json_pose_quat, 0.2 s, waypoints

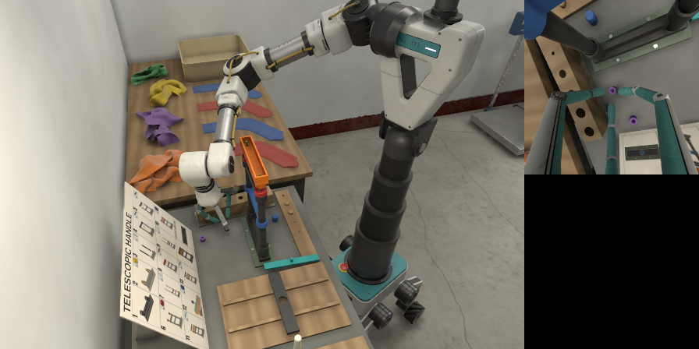R 510 -265 53, -26 -7 -96, 92 30 -26, 31, tips 0 -22 199, 19 11 199, -19 11 199. Base. Camera 895 470 951, -45 -61 -65, -79 61 -2
{"arm": {"position": [0.510, -0.265, 0.053], "rotation": [0.083, -0.582, -0.802, 0.104], "gripper": 0.031, "thumb": [0.000, -0.022, 0.199], "index": [0.019, 0.011, 0.199], "middle": [-0.019, 0.011, 0.199]}, "base": [0.000, 0.000, 0.000]}

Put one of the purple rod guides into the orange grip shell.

{"arm": {"position": [0.510, -0.265, 0.049], "rotation": [0.082, -0.582, -0.803, 0.105], "thumb": [0.000, -0.022, 0.200], "middle": [-0.019, 0.011, 0.200]}, "base": [0.000, 0.001, 0.000]}
